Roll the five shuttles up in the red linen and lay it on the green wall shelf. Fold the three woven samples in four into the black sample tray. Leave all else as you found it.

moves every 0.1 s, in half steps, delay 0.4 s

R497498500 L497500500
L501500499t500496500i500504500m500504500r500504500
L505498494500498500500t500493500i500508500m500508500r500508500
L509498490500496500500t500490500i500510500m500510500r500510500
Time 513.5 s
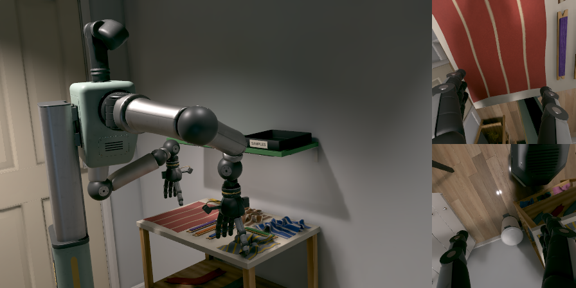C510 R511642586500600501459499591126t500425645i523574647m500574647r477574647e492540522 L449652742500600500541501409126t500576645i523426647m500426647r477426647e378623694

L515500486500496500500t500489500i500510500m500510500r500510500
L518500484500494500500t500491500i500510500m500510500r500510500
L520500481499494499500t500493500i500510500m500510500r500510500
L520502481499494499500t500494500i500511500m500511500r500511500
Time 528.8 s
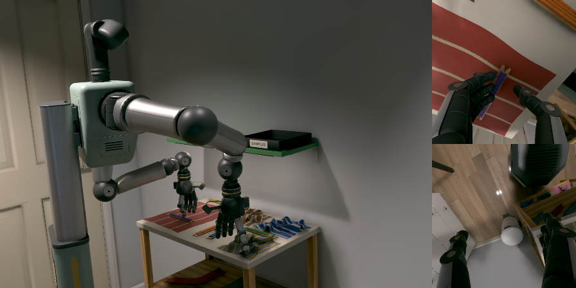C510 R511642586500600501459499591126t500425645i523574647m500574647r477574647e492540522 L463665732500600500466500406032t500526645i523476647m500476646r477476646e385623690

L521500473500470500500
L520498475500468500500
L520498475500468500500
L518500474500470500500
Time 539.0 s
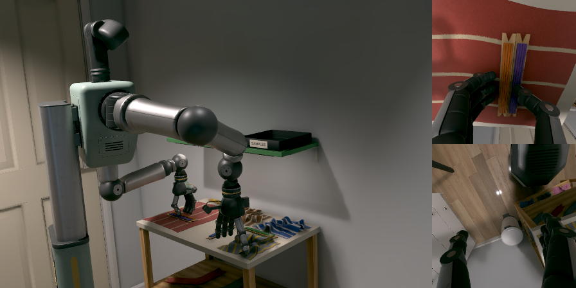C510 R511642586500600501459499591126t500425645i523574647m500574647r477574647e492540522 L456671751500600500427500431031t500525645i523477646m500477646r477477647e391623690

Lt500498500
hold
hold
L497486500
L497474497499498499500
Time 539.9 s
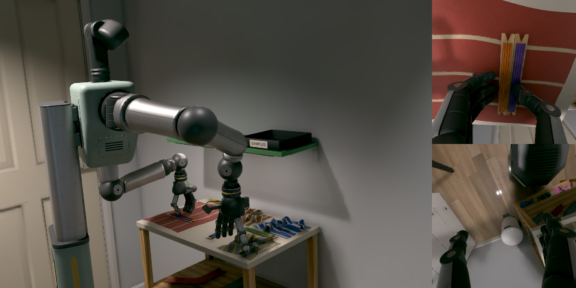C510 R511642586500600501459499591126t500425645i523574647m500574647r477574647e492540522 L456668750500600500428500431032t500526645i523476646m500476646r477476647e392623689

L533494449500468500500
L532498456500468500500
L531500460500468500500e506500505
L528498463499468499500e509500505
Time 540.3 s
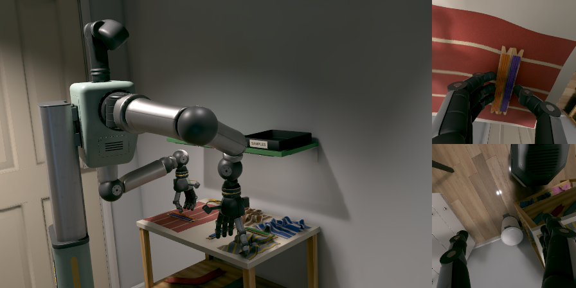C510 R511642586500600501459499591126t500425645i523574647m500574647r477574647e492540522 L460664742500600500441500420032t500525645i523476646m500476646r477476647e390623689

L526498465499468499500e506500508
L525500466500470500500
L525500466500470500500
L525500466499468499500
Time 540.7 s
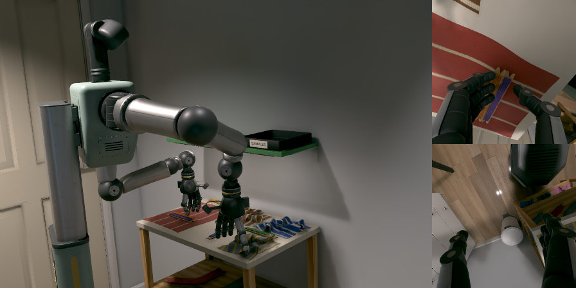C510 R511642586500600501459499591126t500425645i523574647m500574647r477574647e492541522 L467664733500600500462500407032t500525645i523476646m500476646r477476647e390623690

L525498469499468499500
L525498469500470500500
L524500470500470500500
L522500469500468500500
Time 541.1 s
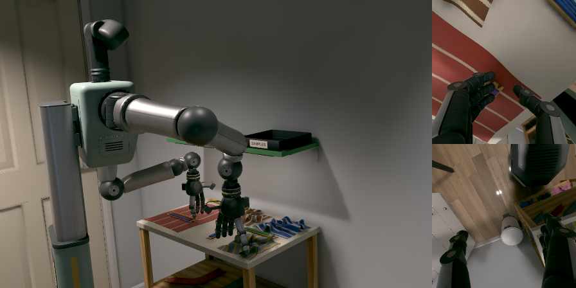C510 R511642586500600501459499591126t500425645i523574647m500574647r477574647e492540522 L474664725500600500485500401032t500525645i523476646m500476646r477476647e391623693

L524498468500468500500
L525498469499468499500
L525500469499470499500
L527500467500470500500
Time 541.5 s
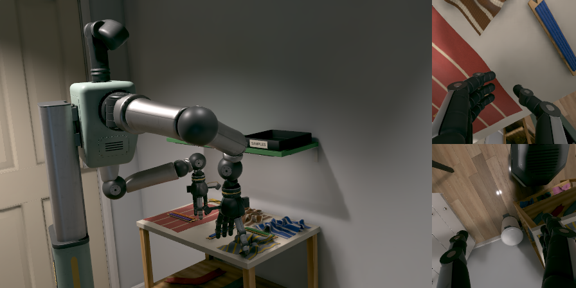C510 R511642586500600501459499591126t500425645i523574647m500574647r477574647e492540522 L480665718500600500509500400032t500525645i523476646m500476646r477476647e394623696

L525500469500468500500
L527500467500468500500
L528500466499470499500
L529500467499470499500
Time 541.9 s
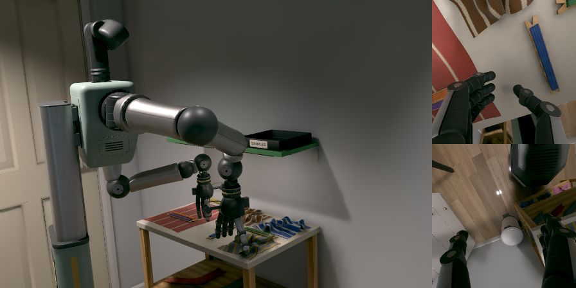C510 R511642586500600501459499591126t500425645i523574647m500574647r477574647e492540522 L486665711500600500533500406032t500525645i523476646m500476646r477476647e398622698

L531500466500468500500
L531502466501468499500
L527510470501474499500
L524514473500478500500
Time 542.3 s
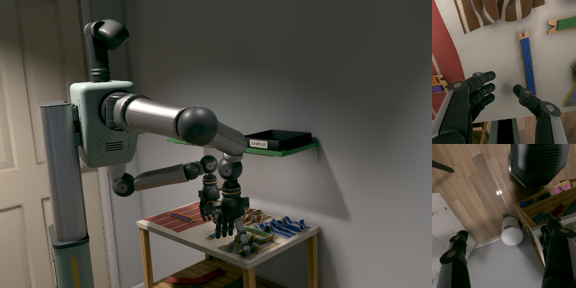C510 R511642586500600501459499591126t500425645i523574647m500574647r477574647e492540522 L492665704500600500554500416032t500525645i523476646m500476646r477476647e404621698

L519512479499484499500
L511508485499490499500
L503504494500494500500
hold
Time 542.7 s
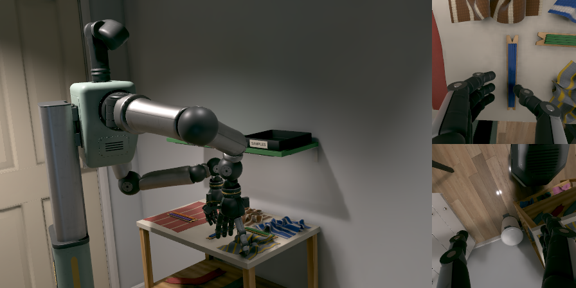C510 R511642586500600501459499591126t500425645i523574647m500574647r477574647e492540522 L499667697500600501571501429032t500525645i523476646m500476646r477476647e410619698

hold
hold
L497500500
L497504500
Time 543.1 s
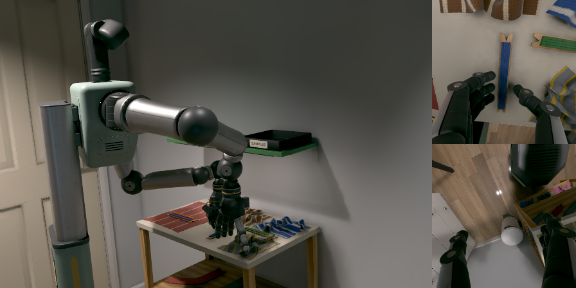C510 R511642586500600501459499591126t500425645i523574647m500574647r477574647e492540522 L501669695500600500575500433032t500525645i523476646m500476646r477476647e412619697

L497510500
L497514503
L496514502
L496514502
L496512502
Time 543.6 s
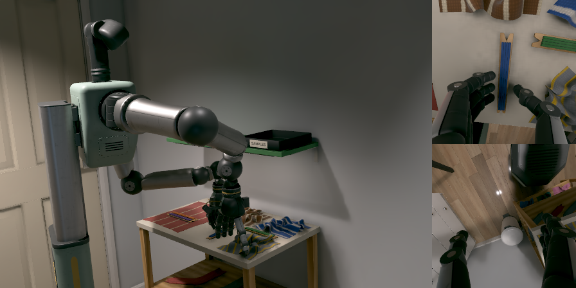C510 R511642586500600501459499591126t500425645i523574647m500574647r477574647e492540522 L501670695500600500574500433032t500525645i523476646m500476646r477476647e412619697

L497510500
L497508500
hold
L499502501
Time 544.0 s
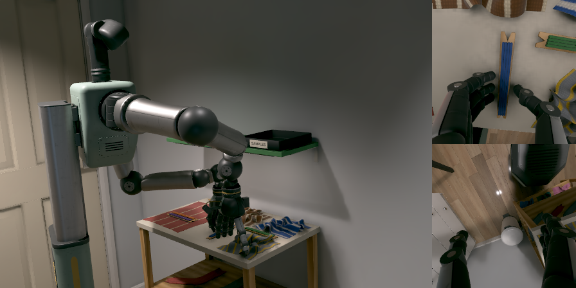C510 R511642586500600501459499591126t500425645i523574647m500574647r477574647e492540522 L501673695500600500574500433032t500525645i523476646m500476646r477476647e411619696

hold
hold
Lt500497500i500503500m500503500r500503500
Lt500495500i500505500m500504500r500505500
Lm500504500
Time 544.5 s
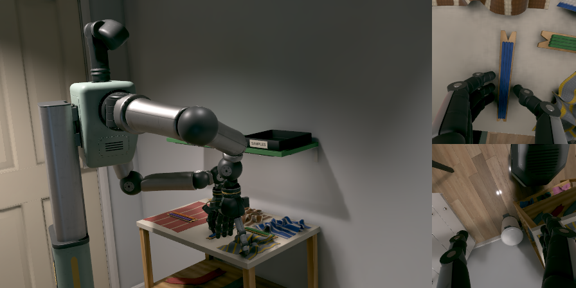C510 R511642586500600501459499591126t500425645i523574647m500574647r477574647e492540522 L501674695500600500574500433031t500525645i523476646m500476646r477476647e411619696

L496500502t500495500i500505500m500504500r500505500
Lt500495500i500505500m500504500r500505500
Lt500495500i500505500m500504500r500505500
Lt500501500i500505500m500504500r500505500
Li500499500m500504500r500500499
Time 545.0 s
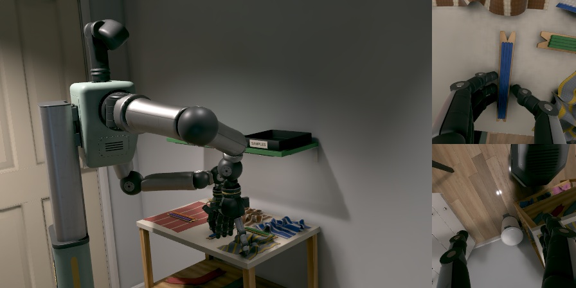C510 R511642586500600501459499591126t500425645i523574647m500574647r477574647e492541522 L501674695500600500574500433023t500521645i523481646m500481646r477481647e411619696

Lt500497499i500501499m500500499r500501499
Lt500492498i500502499m500500499r500502499
Lt500489497i500505499m500502499r500504499
Lr500505499
Li500505498m500504499
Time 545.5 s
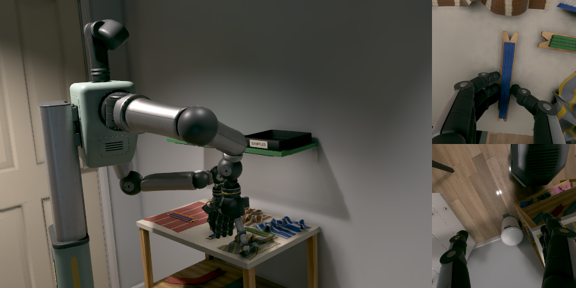C510 R511642586500600501459499591126t500425645i523574647m500574647r477574647e492540522 L500674695500600500574500433020t500521645i523484647m500484647r477484646e411619696

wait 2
L497496500
L497492500
L499486501
L499482501
L499480501
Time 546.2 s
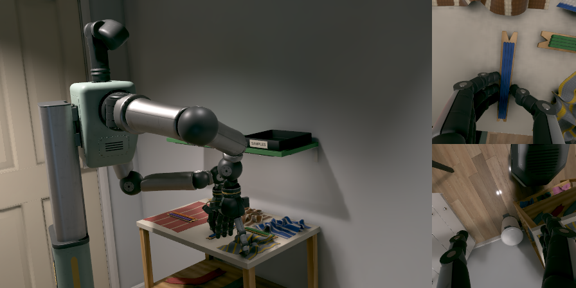C510 R511642586500600501459499591126t500425645i523574647m500574647r477574647e492540522 L501674695500600500574500433018t500519645i523484646m500484646r477484647e411619696

L496480502
L492482506500506500500
L486484512500512500500
L478482518500518500500
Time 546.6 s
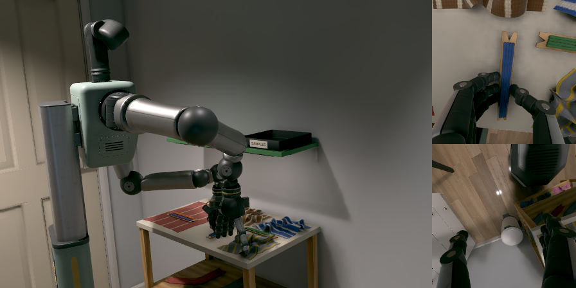C510 R511642586500600501459499591126t500425645i523574647m500574647r477574647e492540522 L501671695500600500574500433016t500518645i523484646m500484646r477485647e411619697

L474480523500524500500
L470480527499528499500
L468484530500530500500
L466492531500532500500i500505499r500505498
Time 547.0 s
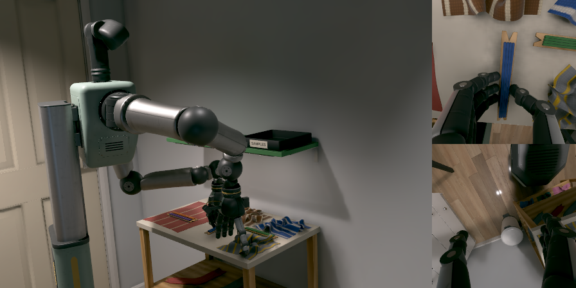C510 R511642586500600501459499591126t500425645i523574647m500574647r477574647e492540522 L499668697500600500570500429016t500518645i523484646m500484646r477485647e409620698

L468496533500532500500
L468498533500530500500e478504488
L468498533500530500500
L468498533500532500500
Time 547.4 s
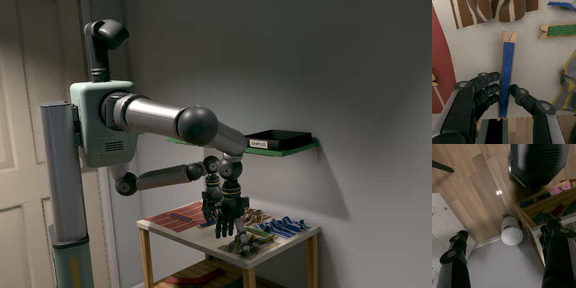C510 R511642586500600501459499591126t500425645i523574647m500574647r477574647e492540522 L493664703500600500553500415016t500518645i523484646m500484646r477485647e403621699

L466500534500532500500
L466500534500530500500
L466498534500530500500
L466498534500532500500
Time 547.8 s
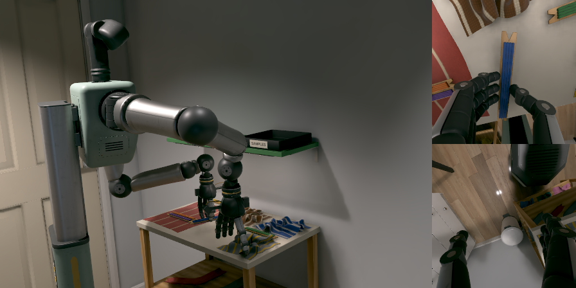C510 R511642586500600501459499591126t500425645i523574647m500574647r477574647e492540522 L486664710500600500531500405016t500518645i523484647m500484646r477485646e397622696

L469498534500532500500
L466500534501530501500
L466500534501530501500
L467498537500532500500
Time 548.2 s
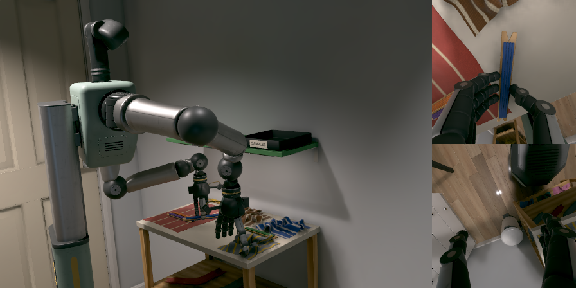C510 R511642586500600501459499591126t500425645i523574647m500574647r477574647e492540522 L479664717500600500507500400016t500518645i523484647m500484646r477485646e392623694

L466498534500532500500
L465500536500530500500
L467500537500530500500
L465500536500532500500
